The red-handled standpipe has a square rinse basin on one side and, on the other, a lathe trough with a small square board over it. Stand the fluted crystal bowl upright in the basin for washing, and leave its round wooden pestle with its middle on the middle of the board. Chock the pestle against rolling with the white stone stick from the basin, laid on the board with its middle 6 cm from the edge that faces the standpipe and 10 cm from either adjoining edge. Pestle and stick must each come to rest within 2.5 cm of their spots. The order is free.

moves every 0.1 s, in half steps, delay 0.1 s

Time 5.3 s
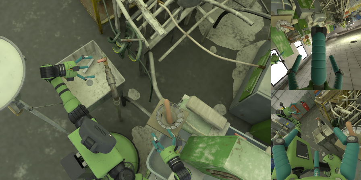C573 R531838294455526585589504546102e560888218 L447834383588538527469505595102e382877389

hold
R505508506497502497500
R510520515492508493495
R517536527486512488500
R523548538479516483497
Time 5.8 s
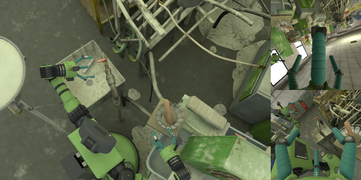C573 R533841296459530586590503543097e560887218 L447834383588538527469505595102e382877389

R529556546474520480500
R533564551471524477496
R535568554471526477500
R538570554470526475497
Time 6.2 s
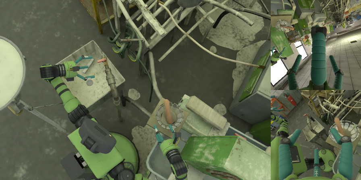C573 R537850303471545584594498533090e561884219 L447834383588538527469505595102e382877389

R538570554468526477500
R535568554468526477500
R534566552471524477500
R531564552475522479496
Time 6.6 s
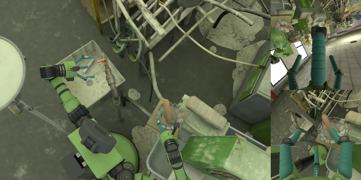C573 R543861312490563577597490520086e563879225 L447834383588538527469505595102e382877389

R528564552478520482500
R523564551482516487500
R517558550487510490500
R511552545
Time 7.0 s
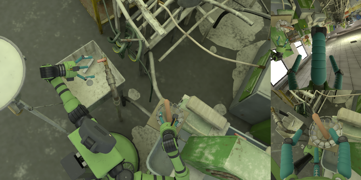C573 R548873322506573569598482511082e565878235 L447834383588538527469505595102e382877389

R506538533497502497500
R502522519
hold
hold
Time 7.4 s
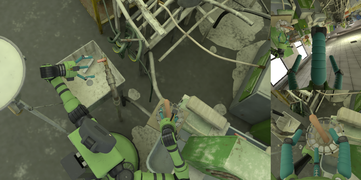C573 R549878327507573567598481511082e565880238 L447834383588538527469505595102e382877389

hold
hold
R501516517500502500500
R503534533500504500500
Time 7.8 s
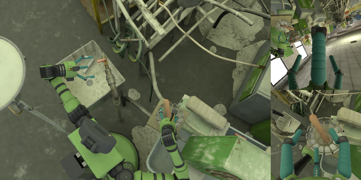C573 R548878327507573568597480511082e565880238 L447834383588538527469505595102e382877389

R503552549
R504558553499504498500
R504554550
R505548545
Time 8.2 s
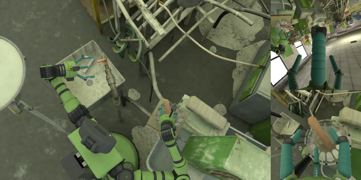C573 R549886334509574567598480509082e564884242 L447834383588538527469505595102e382877389

R506540536
R504534527
R502522519
hold
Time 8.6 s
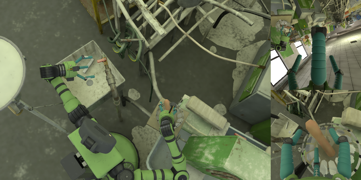C573 R550893341509574567598480508082e563888246 L447834383588538527469505595102e382877389

hold
R500500500500500500460
R500500500500500500460
R500500500500500500460
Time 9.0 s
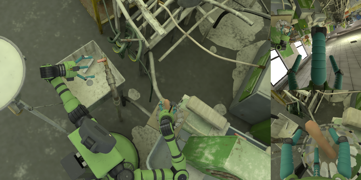C573 R550894341510574567598480508078e563888246 L447834383588538527469505595102e382877389

R500500500500500500460
R500500500500500500460
R500500500500500500490
R500500500500500500490
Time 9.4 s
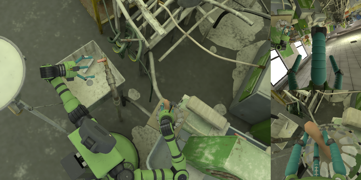C573 R550893341510574567598480508044e563888246 L447834383588538527469505595102e382877389

R500500500500500500490
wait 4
R500474500
R500446500
R500414500
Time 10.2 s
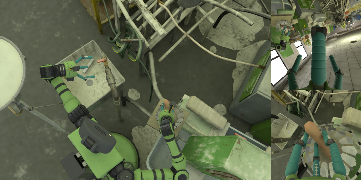C573 R550892341510574567598480508044e564887247 L447834383588538527469505595102e382877389

R497394497501504502500
R490380488505512503500
R481372477511520504500
R473378463515530503500
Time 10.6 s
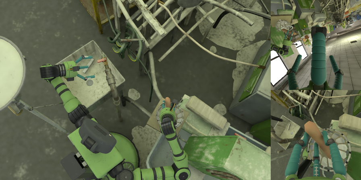C573 R549874340511573568598481504044e565876252 L447834383588538527469505595102e382877389

R467390455519538505500
R464402452521542507500e497420490
R463412450521544507500e494408474
R464416449521544507500e487394464
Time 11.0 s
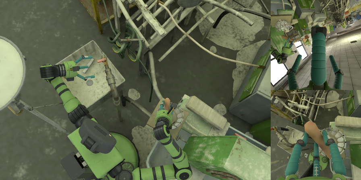C573 R544856333524566572597485482044e564862251 L447834383588538527469505595102e382877389

R463418448521542507500e477388459
R463418448521542507500e469386458
R463418448521542507500e459384456
R463418448522544508500e451386458
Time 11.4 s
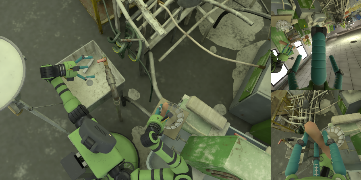C573 R538842324539558571590492457044e560843244 L447834383588538527469505595102e382877389

R463418448522544508500e439388456
R463418448522544508500e431392455
R463418448521544507500e423398454
R463418448521544507500e415404455
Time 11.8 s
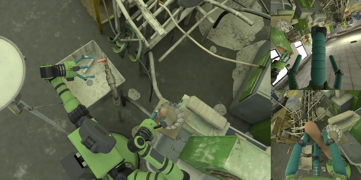C573 R532829316555552566576502435044e549825237 L447834383588538527469505595102e382877389

R462418446521542507500e409414457
R463420448521542507500e415426471
R466424451519540505500e425440483
R468432457519536505500
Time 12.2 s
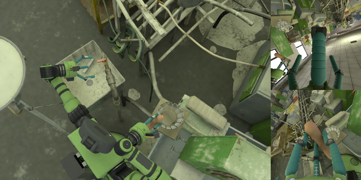C573 R526815307568547557558514420044e535812231 L447834383588538527469505595102e382877389

R472438461517532505500
R475446466514528504500
R479452468512526503500e448472493
R483462473510522502500e449476487
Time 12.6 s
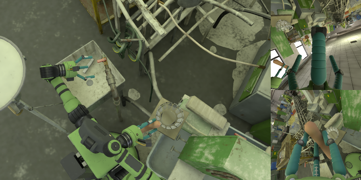C573 R521806301575544549544522413044e528807231 L447834383588538527469505595102e382877389

R485468478508518501500e453480483
R490480485e469488487
hold
R499496498503502500500
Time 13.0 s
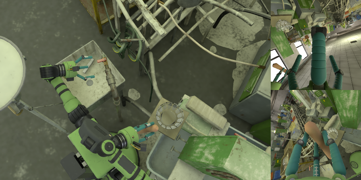C573 R519800297580543542533527410044e520804229 L447834383588538527469505595102e382877389

hold
hold
R500500500
R499496498 L499496498
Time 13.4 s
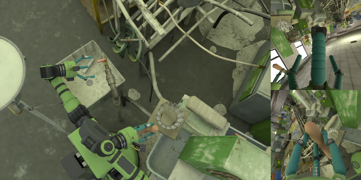C573 R519800297580543542532528410044e520804229 L447834383588538527469505595102e382877389

R500482500e500482500 L500482500e500482500
R500464500e500464500 L500464500e500464500
R500448500e500448503 L500448500e500448500
R500442500e500444503 L500444500e500444500
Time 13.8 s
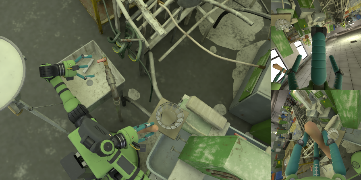C573 R519795297580543542533528410044e520799229 L447829383588538527469505595102e382872389

R500448500e501446502 L500448500e500448500
R500462500e502458499 L500462500e500464500
hold
L500494500
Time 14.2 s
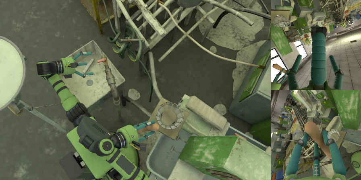C573 R519788296580543542533528410044e520793229 L447822383588538527469505595102e382866389

hold
hold
hold
L503500500500502500500
L509500498497504500500
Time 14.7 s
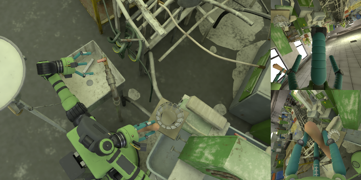C573 R519788297580543542533528410044e520792229 L447822383588538527469505595102e382865389

L519502495496508498500
L528502493493512498500
L537504488492516496500
L546504487489520496500e511508507
